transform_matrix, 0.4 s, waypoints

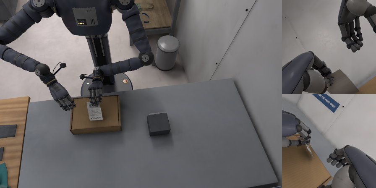R 544 -112 181, 27 23 -93, 76 54 36, 57, tips 14 11 124, 21 82 125, 4 83 125, -13 83 121, -27 86 109. L 549 10 166, 91 -2 -42, -42 9 -90, 0, tips 12 -43 123, 18 -52 125, 5 -52 126, -12 -46 119, -27 -50 110. Base. Camera 1089 205 1196, -49 7 -87, 9 100 3
right matrix: -0.588 0.762 0.272 0.544 0.808 0.542 0.231 -0.112 0.028 0.355 -0.934 0.181; gripper: 0.057; thumb: 0.014 0.011 0.124; index: 0.021 0.082 0.125; middle: 0.004 0.083 0.125; ring: -0.013 0.083 0.121; little: -0.027 0.086 0.109
left matrix: -0.059 -0.421 0.905 0.549 -0.996 0.091 -0.023 0.010 -0.073 -0.902 -0.425 0.166; gripper: 0.000; thumb: 0.012 -0.043 0.123; index: 0.018 -0.052 0.125; middle: 0.005 -0.052 0.126; ring: -0.012 -0.046 0.119; little: -0.027 -0.050 0.110
base: 0.000 0.000 0.000

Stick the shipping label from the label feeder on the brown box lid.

right matrix: -0.577 0.768 0.276 0.544 0.816 0.532 0.227 -0.112 0.028 0.356 -0.934 0.181; thumb: 0.015 0.010 0.124; index: 0.021 0.083 0.125
left matrix: -0.036 -0.416 0.909 0.548 -0.999 0.040 -0.021 0.008 -0.028 -0.908 -0.417 0.166; thumb: 0.019 -0.068 0.111; index: 0.019 -0.034 0.116; middle: 0.005 -0.041 0.120
